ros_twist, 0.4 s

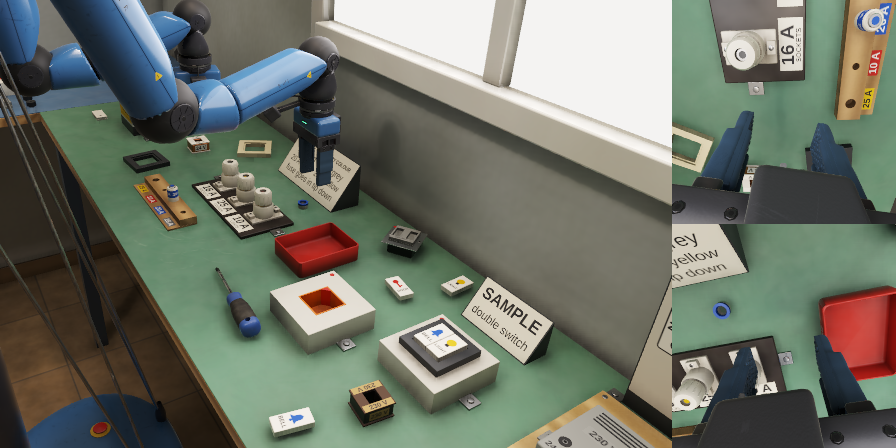R 533 -94 123, 1 0 -100, 0 -100 0, 53. L 410 194 144, 0 0 -100, -98 22 0, 53. Base. Camera -29 -1013 635, 48 72 -50, 84 -54 4

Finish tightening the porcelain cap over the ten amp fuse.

right_twist: {linear: {x: -0.105, y: 0.098, z: -0.026}, angular: {x: 0.00, y: 0.00, z: 0.00}}
right_gripper: {position: 0.053}
left_twist: {linear: {x: 0.000, y: 0.000, z: 0.000}, angular: {x: 0.00, y: 0.00, z: 0.00}}
left_gripper: {position: 0.053}
cmd_vel: {linear: {x: 0.000, y: 0.000}, angular: {z: 0.000}}
